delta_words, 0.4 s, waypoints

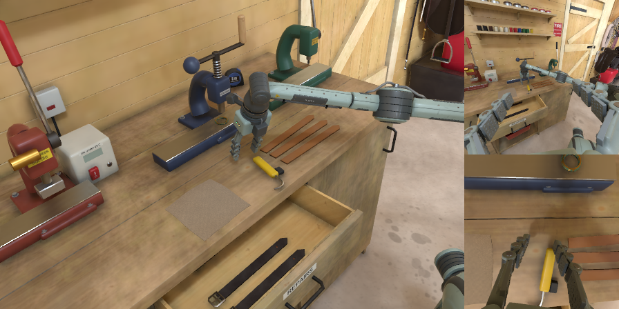R -13 657 910, -18 94 30, 86 0 51, 52. L 330 311 372, -28 15 95, 92 -23 31, 116. Camera 1582, -5 59 81, 100 8 0

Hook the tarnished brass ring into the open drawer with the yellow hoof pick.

R right 41 down 2 near 22 tipnear 4 ccw 1 tipright 2 open 2 L right 0
